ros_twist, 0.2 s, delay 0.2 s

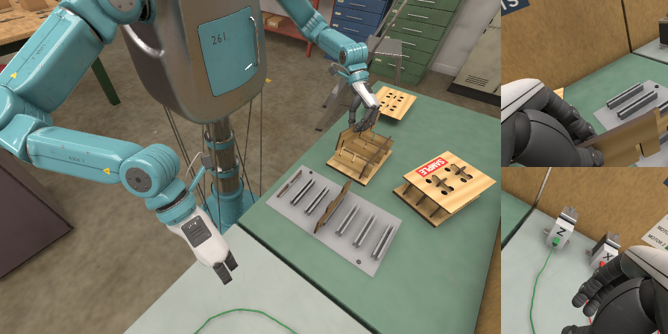R 450 -396 1116, 3 14 -99, 97 -26 0, 23, tips 15 28 124, 21 65 126, 4 66 125. L 460 184 1081, 3 -40 -92, -99 13 -9, 2, tips 15 -38 125, 21 -54 126, 4 -56 125. Base. Camera 622 -494 1587, -45 49 -74, 75 66 -2

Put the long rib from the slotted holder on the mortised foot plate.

right_twist: {linear: {x: 0.000, y: 0.000, z: 0.000}, angular: {x: 0.00, y: 0.00, z: 0.00}}
right_gripper: {position: 0.023}
right_thumb: {thumb_x: 0.000, thumb_y: 0.000, thumb_z: 0.000}
right_index: {index_x: 0.000, index_y: 0.000, index_z: 0.000}
right_middle: {middle_x: 0.000, middle_y: 0.000, middle_z: 0.000}
left_twist: {linear: {x: -0.017, y: 0.067, z: -0.120}, angular: {x: 0.01, y: 0.07, z: 0.07}}
left_gripper: {position: 0.000}
left_thumb: {thumb_x: 0.000, thumb_y: 0.000, thumb_z: 0.000}
left_index: {index_x: 0.000, index_y: 0.000, index_z: 0.000}
left_middle: {middle_x: 0.000, middle_y: 0.000, middle_z: 0.000}
cmd_vel: {linear: {x: 0.000, y: 0.000}, angular: {z: 0.00}}
